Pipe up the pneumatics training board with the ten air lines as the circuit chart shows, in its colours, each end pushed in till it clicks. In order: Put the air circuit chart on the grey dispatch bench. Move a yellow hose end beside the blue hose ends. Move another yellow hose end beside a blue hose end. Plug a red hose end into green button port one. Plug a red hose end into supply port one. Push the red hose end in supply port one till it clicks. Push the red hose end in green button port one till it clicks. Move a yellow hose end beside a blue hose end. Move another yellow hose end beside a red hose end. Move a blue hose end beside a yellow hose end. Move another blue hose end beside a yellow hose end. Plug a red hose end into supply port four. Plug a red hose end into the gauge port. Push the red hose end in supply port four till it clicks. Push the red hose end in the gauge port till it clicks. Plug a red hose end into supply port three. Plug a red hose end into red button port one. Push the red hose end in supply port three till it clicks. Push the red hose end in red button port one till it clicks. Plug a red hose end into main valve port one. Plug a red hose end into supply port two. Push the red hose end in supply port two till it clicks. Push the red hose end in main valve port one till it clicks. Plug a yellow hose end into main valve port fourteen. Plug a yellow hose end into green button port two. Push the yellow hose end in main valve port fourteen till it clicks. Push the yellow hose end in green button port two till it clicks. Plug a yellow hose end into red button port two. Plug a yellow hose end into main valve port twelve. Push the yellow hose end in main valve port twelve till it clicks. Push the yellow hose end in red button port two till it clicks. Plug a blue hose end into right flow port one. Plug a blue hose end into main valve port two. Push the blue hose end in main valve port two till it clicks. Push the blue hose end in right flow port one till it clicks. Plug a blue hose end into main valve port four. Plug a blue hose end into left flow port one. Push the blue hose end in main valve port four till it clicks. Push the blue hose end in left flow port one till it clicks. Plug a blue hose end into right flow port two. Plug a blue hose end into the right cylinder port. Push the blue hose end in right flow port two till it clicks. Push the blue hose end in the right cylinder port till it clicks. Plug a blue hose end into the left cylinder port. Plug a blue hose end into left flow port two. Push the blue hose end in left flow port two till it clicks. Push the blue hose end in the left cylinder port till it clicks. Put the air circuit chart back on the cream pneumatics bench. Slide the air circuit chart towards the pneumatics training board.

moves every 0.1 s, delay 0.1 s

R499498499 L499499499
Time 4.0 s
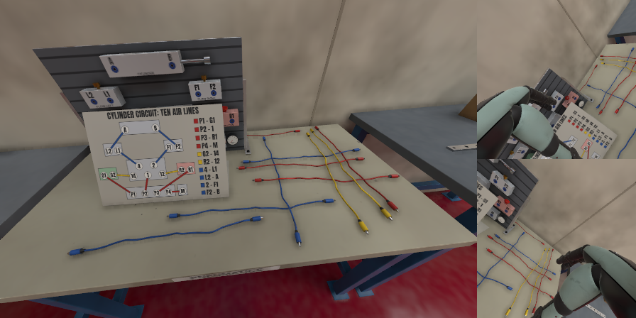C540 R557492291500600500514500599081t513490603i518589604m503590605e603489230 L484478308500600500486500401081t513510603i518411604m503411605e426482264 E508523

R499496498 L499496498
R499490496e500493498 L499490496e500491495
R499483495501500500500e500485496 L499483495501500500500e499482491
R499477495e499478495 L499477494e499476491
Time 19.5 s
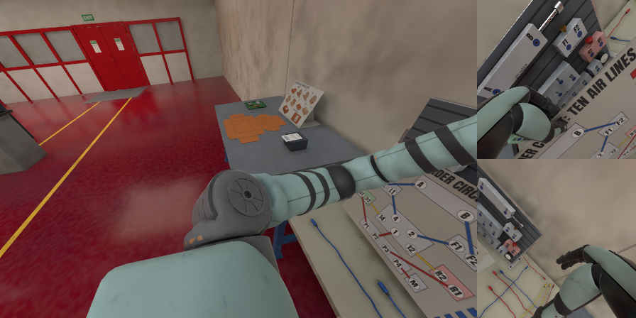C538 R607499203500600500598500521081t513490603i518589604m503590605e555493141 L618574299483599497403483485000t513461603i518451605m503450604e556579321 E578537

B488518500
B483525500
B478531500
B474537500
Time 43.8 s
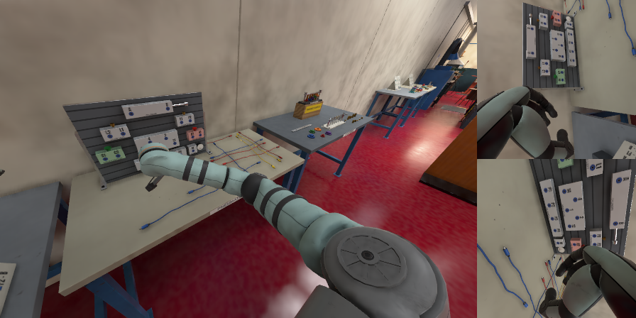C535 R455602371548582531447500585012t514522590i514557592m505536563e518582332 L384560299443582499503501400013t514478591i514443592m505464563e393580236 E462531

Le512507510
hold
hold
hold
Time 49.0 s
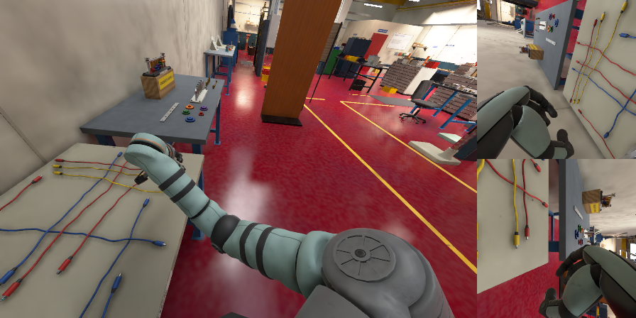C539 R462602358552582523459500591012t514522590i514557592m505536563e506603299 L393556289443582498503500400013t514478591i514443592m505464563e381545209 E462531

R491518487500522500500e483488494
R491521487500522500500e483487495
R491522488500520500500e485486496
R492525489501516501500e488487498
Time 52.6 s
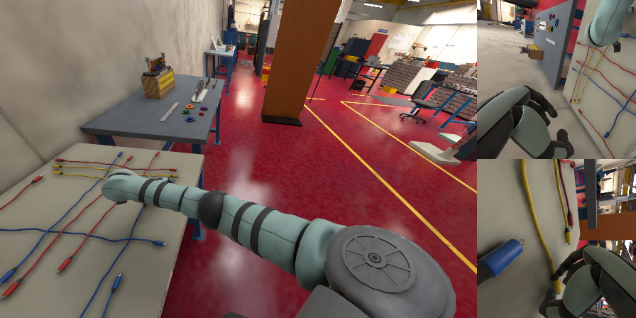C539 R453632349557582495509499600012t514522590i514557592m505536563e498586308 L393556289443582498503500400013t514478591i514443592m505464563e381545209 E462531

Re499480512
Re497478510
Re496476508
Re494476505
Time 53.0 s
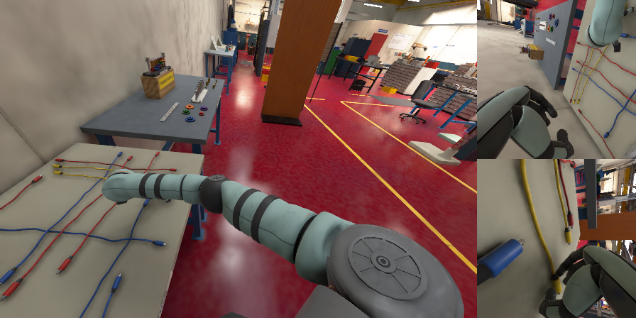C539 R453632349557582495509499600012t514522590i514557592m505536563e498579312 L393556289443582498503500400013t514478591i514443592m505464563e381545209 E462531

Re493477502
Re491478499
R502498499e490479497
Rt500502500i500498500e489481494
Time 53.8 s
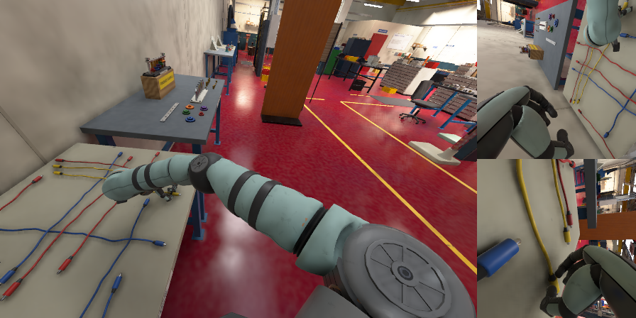C539 R453632349557582495509500600006t515526590i515553592m505536563e493563313 L393556289443582498503500400013t514478591i514443592m505464563e381545209 E462531

Ri500495500
Rt500501500i501495500
Rt500502500i501495500
Rt500503500i500500499
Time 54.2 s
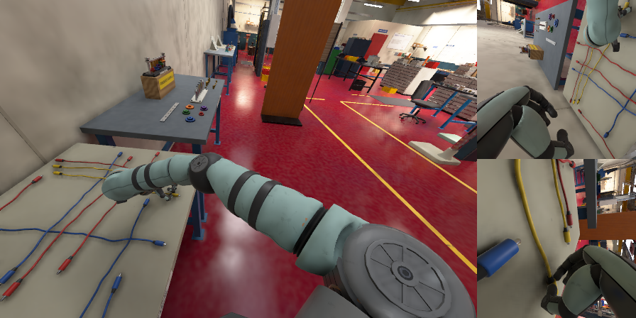C539 R453632349557582495509500600002t515527590i516548592m505536563e493563313 L393556289443582498503500400013t514478591i514443592m505464563e381545209 E462531

Rt500501499i500498498
R502498499t500503498i501495497m500500498
R502495499t500505497i501493496m500500497
R502490499
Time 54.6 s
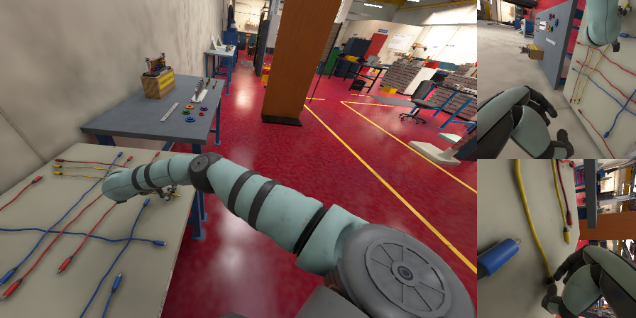C539 R453631349557582495509500600002t515527590i516547591m505536561e493562314 L393556289443582498503500400013t514478591i514443592m505464563e381545209 E462531

R501482496t501508497i501493497m500500497
R499475492m500500497
R497469487500501500500t501508496e496478498
R495464484i502492496m500500497
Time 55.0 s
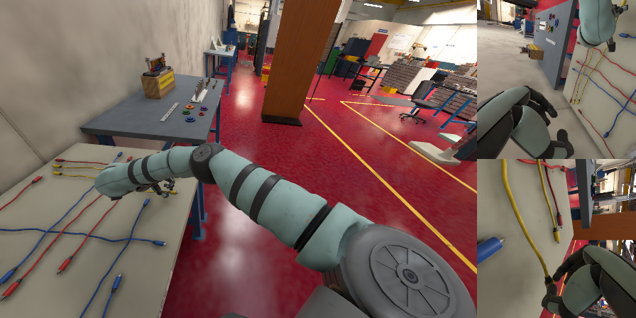C539 R452623346557582495509500600000t515529590i516546592m505536558e494557315 L393556289443582498503500400013t514478591i514443592m505464563e381545209 E462531

R495464482500501500500t500505498i501494497
R496468483i501495498m500500497
R497476488500501499500t499501503i499500502m500500507
R498483492t500502502m500500507
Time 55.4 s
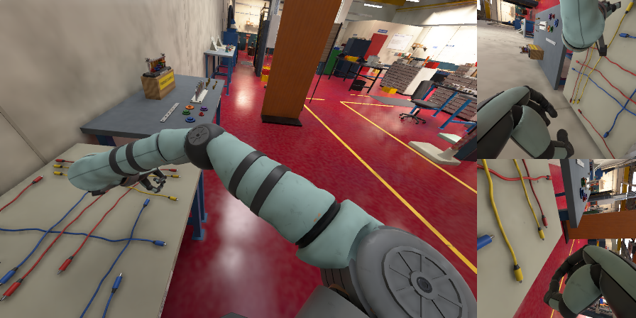C539 R449609339557582495511499599000t515533589i517542591m505536556e492544313 L393556289443582498503500400013t514478591i514443592m505464563e381546209 E462531

R500491496499501500500t499503501i499500501
R501496498t500500499i500499499
Rt500502499i501497498m500500499
Rm500500498
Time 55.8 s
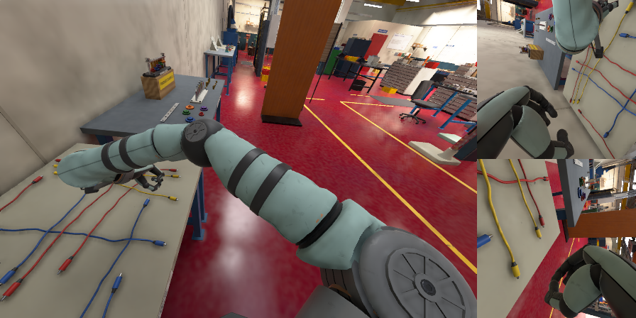C539 R449607338557582493511500599000t514533590i516543592m505536562e492543313 L393556289443582498503500400013t514478591i514443592m505464563e381546209 E462531

Rm500500497
hold
R502501500t500501499i500499499
R504505502500501500500t500496500i499505500m500500501
R505512504500502500500t500490500i499512500m500500503
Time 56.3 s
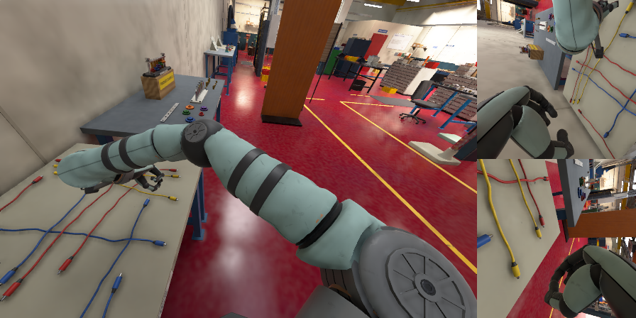C539 R449608338557582493512500599000t514533590i516543591m505536559e492544313 L393556289443582498503500400013t514478591i514443592m505464563e381546209 E462531

R507519507500504500500t500489501i498514500m500500502
R508524508500505500500t500491501m500500502
R508525508500504500500t500496500
R507521507501503500500
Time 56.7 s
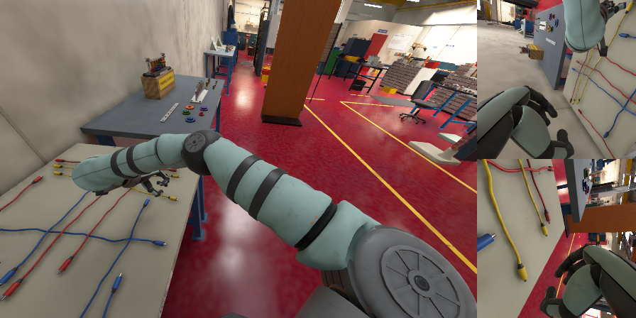C539 R451617341557582489518500598011t514522591i515557591m505536562e491552313 L393556289443582498503500400013t514478591i514443592m505464563e381546209 E462531

R506514504501503501500
R505507502
R503502501
hold
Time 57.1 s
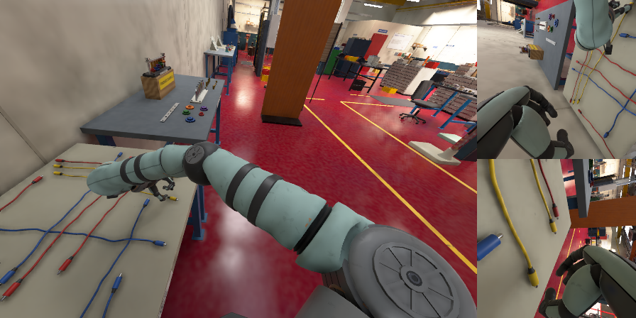C539 R453623343556582488521500598012t514522591i514557591m505536562e491556313 L393556289443582498503500400013t514478591i514443592m505464563e381545209 E462531

hold
hold
R501502499500501500500
R501506499
R501511499500501500500
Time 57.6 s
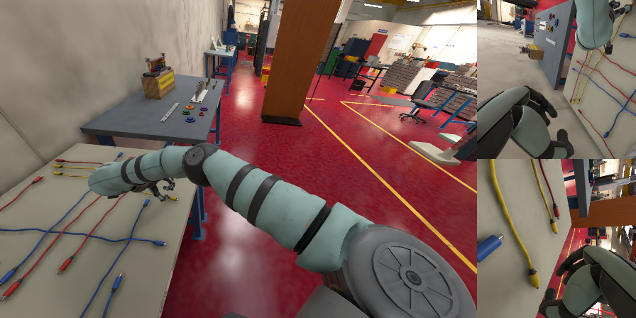C539 R452624343556582488522500598012t514522591i514557591m505536562e491557312 L393556289443582498503500400013t514478591i514443592m505464563e381546209 E462531

R500514500500502500500
R501513499
R502510499
R502507499
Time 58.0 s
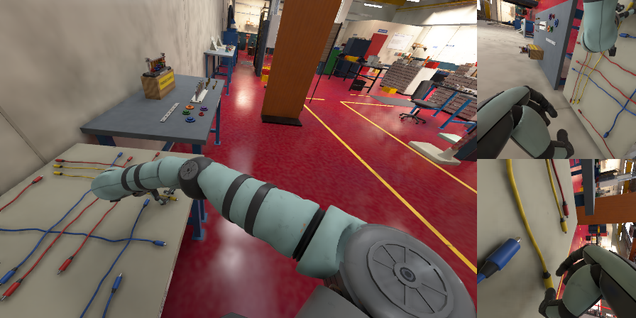C539 R452631343556582486524500597012t514522591i514557591m505536562e489564308 L393556289443582498503500400013t514478591i514443592m505464563e381545209 E462531

R502504499
R502501499
hold
hold
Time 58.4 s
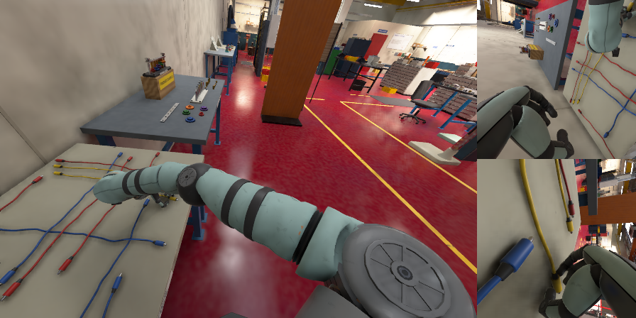C539 R452633343556582486524500597012t514522591i514557591m505536562e488566307 L393556289443582498503500400013t514478591i514443592m505464563e381545209 E462531

R502497499t500503500i500497500
R502496499t500505500i500495500
hold
Ri500495500
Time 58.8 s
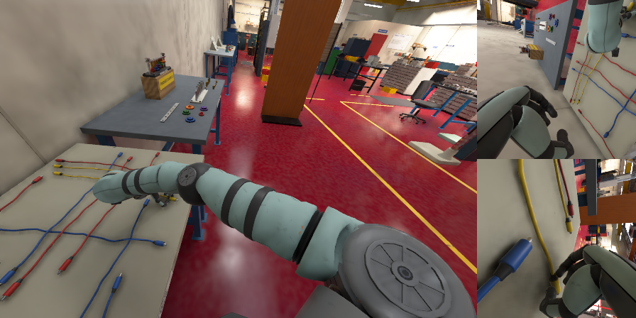C539 R452632343556582486524500597008t514525591i515554592m505536562e488565307 L393556289443582498503500400013t514478591i514443592m505464563e381546209 E462531

Ri501495500
Rt500501500i501495500
Rt500502500i501495500
Ri500499500
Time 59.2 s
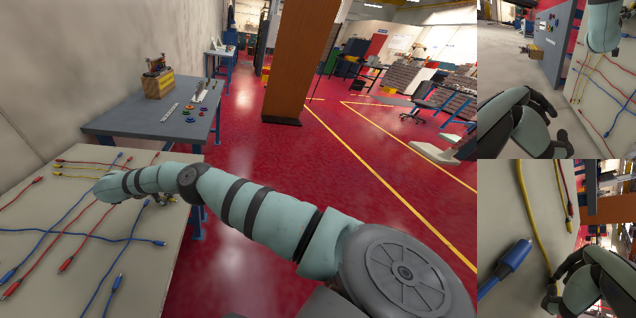C539 R452632343556582486524500597003t514527591i516549592m505536562e488565307 L393556289443582498503500400013t514478591i514443592m505464563e381546209 E462531

Rt500500499i500498499
R503498499t501502498i501496497m500500498
R503495500t501505497i501493496m500500497
R502491499t501506497
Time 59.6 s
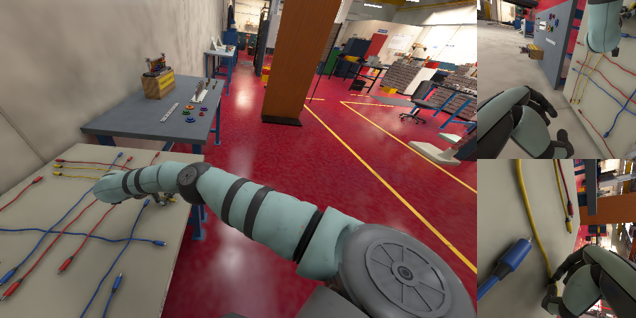C539 R452632343556582486524500597002t515527590i516548591m505536560e489565308 L393556289443582498503500400013t514478591i514443592m505464563e381546209 E462531

R501483497t500508497i501492497m500500497
R500475496m500500497
R499468494
R497464492499499500500t501509496m500500497
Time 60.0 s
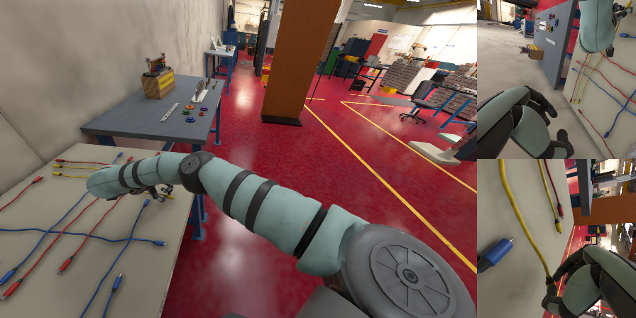C539 R451622342556582487524500597002t514528591i515547592m505536557e490557311 L393556289443582498503500400013t514478591i514443592m505464563e381545209 E462531

R496464491i502492495
R496466491500500500500t501505498i501495498m500500498
R498474493m500501498
R499483496t499501502i499500502m500500508
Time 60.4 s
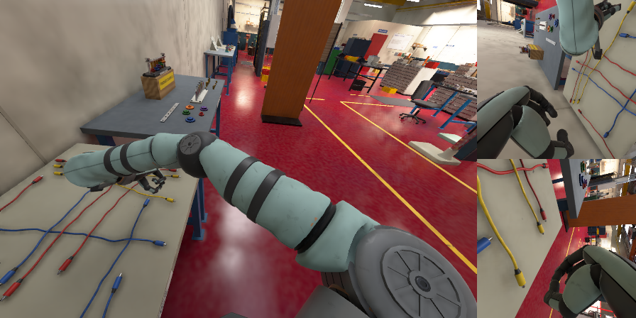C539 R449610339556582487522500597000t515533589i517542590m505536555e489548311 L393556289443582498503500400013t514478591i514443592m505464563e381546209 E462531

R501491498t499503502
Rt500503501
Rt501500500
Rt501502498i501496498m500501499
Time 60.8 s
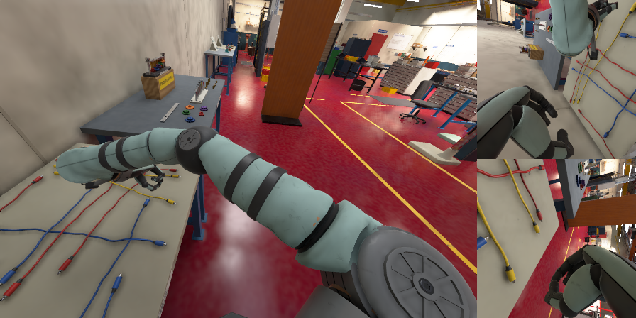C539 R448607338556582487523500597000t514534591i516543592m506536562e489545310 L393556289443582498503500400013t514478591i514443592m505464563e381546209 E462531

Rm500500498
R503501500t500501499i500499499
R504505500t500495500i499506500m500499500
R505512500500501500500t499490501i498513500m500500501
R506520501t499489501i498514500m500500502
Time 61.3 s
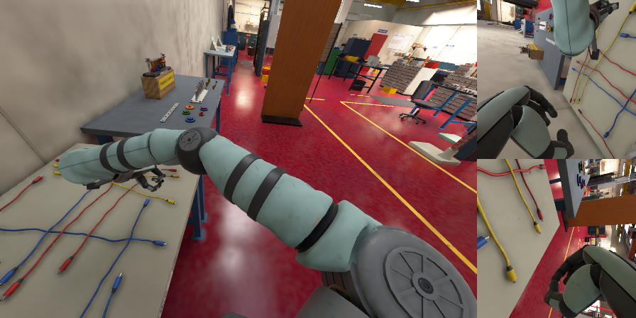C539 R449609338556582487523500597000t515531590i516545591m506536561e489547311 L393556289443582498503500400013t514478591i514443592m505464563e381546209 E462531

R507524502500501500500t500492501
R508525502t500496500
R507521501500501501500
R505513501
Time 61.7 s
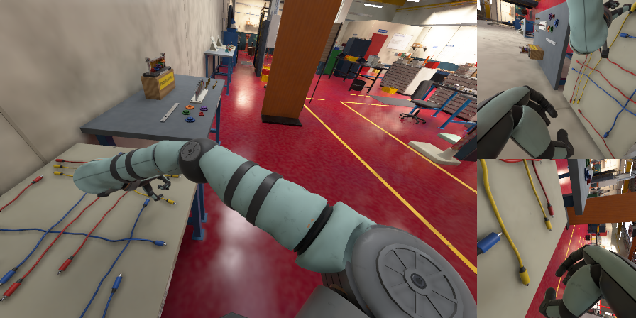C539 R451620339556582486524500597012t514522591i514557592m506536563e490555311 L393556289443582498503500400013t514478591i514443592m505464563e381545209 E462531

R503506500
R502501499
hold
hold
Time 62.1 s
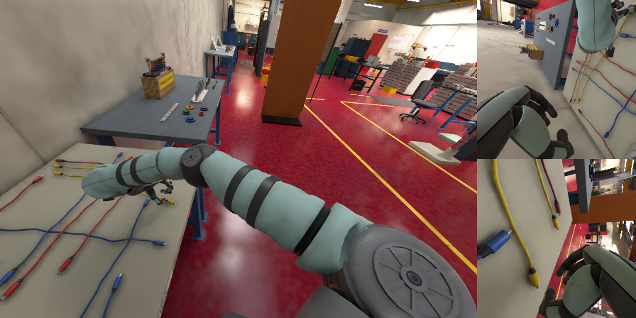C539 R452623339555582485525500597013t514522591i514557592m506536563e490556311 L393556289443582498503500400013t514478591i514443592m505464563e381546209 E462531

R502502500501501500500
R501507500501502500500
R501511500500503500500
R501514500500503500500
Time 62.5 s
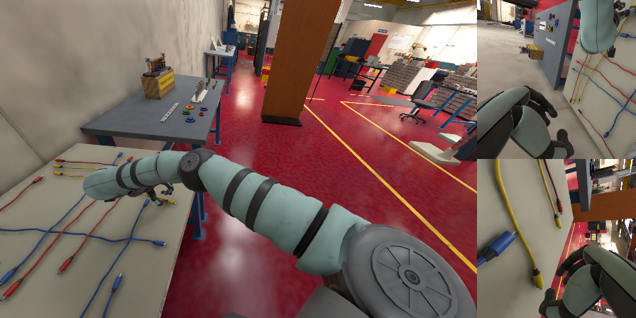C539 R452626339555582485527500596013t514522591i514557592m506536563e489558310 L393556289443582498503500400013t514478591i514443592m505464563e381546209 E462531

R501513500
R502510500
R502507499
R502504499
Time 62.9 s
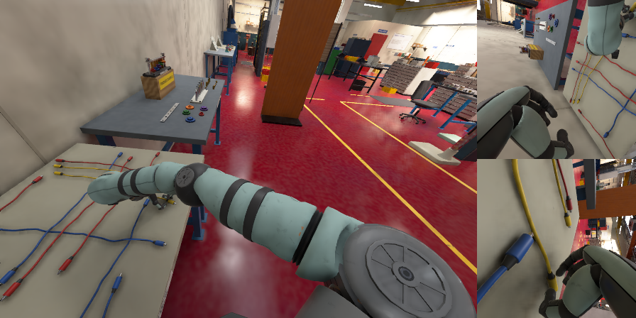C539 R451632340555582483529500596013t514522591i514558592m506536563e488565306 L393556289443582498503500400013t514478591i514443592m505464563e381545209 E462531

R502501499500500500500
hold
hold
R503499499
R503500499
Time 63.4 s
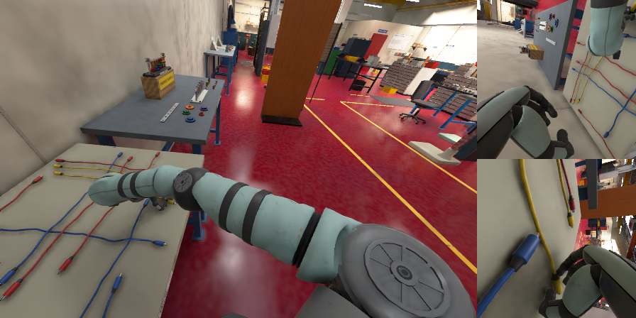C539 R451633340555582483529500596013t514522591i514558592m506536563e487567305 L393556289443582498503500400013t514478591i514443592m505464563e381545209 E462531

R503500499
R502501499
hold
Rt501500500
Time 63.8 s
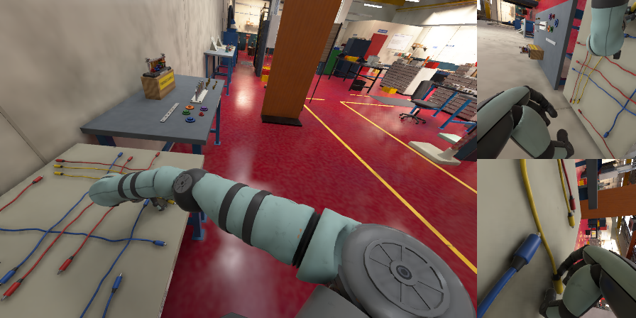C539 R451633340555582483529500596013t513522590i514557591m506536563e487568304 L393556289443582498503500400013t514478591i514443592m505464563e381546209 E462531

hold
hold
R504499499t502500500
R504498499i500500501
R505497500
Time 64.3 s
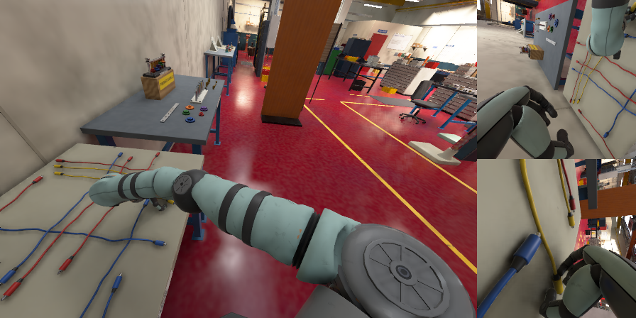C539 R451633340555582484529500596012t514522590i514557591m506536563e487567305 L393556289443582498503500400013t514478591i514443592m505464563e381546210 E462531

R506497500500499500500i500500501
R505499500
R504500500t499500501
Rt499500500
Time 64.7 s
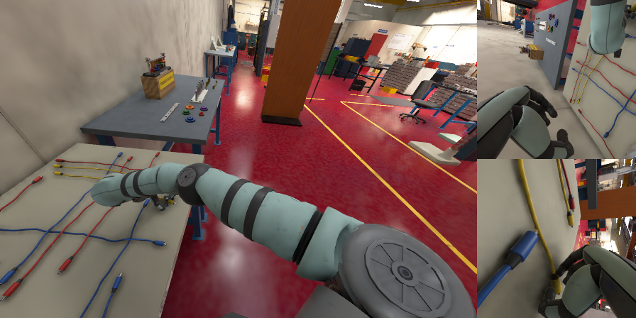C539 R452633340555582484528499596012t515522590i514557592m506536563e488566307 L393556289443582498503500400013t514478591i514443592m505464563e381546209 E462531

Ri500500499
hold
hold
R503498499t500502501i500498501
R503497499t501504501i501496501
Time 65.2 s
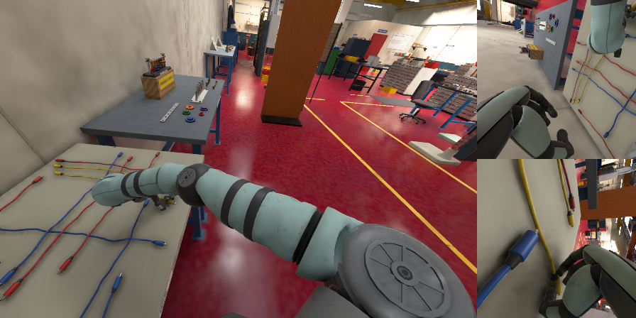C539 R453633340555582484528499596012t514522590i514557591m506536563e488566307 L393556289443582498503500400013t514478591i514443592m505464563e381546209 E462531

Rt501504500
Rt501504500i501495500
Ri500495500
Rt500502500i500495500
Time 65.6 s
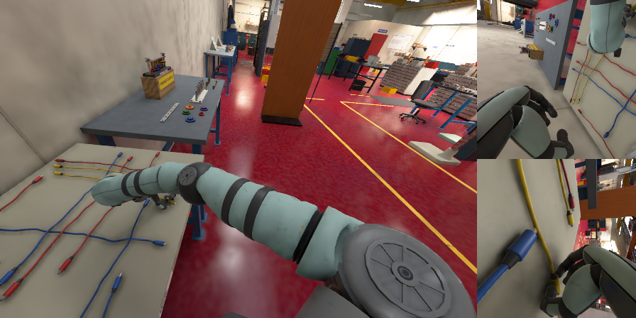C539 R453633340555582484529499596005t515526591i515552592m506536563e488565307 L393556289443582498503500400013t514478591i514443592m505464563e381545209 E462531

Rt500502500i501495500
Rt500499499i501498499
Rt500502498i501496497m500500498
R502498499t501506496i501494495m500500497
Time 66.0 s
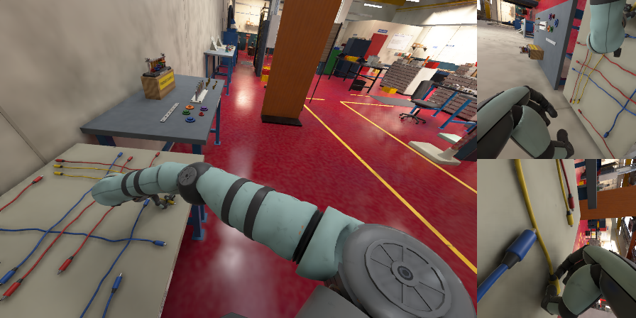C539 R453633340555582484529500596004t515526591i516549592m506536563e488565307 L393556289443582498503500400013t514478591i514443592m505464563e381546209 E462531

R502495499i501494497
R502491499t500505498i500495498m500500497
R501484499t500503500i500497500m500500497
R500476498i500497499
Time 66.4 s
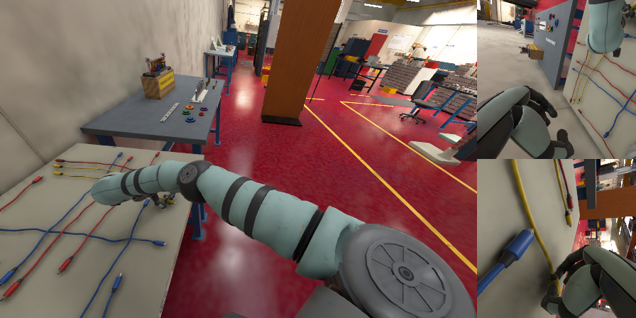C539 R453631340555582484528499596003t515527590i515548591m506536559e489562309 L393556289443582498503500400013t514478591i514443592m505464563e381545209 E462531

R498469497t500503499m500500497
R495464496
R495463496
R495466496m500501499
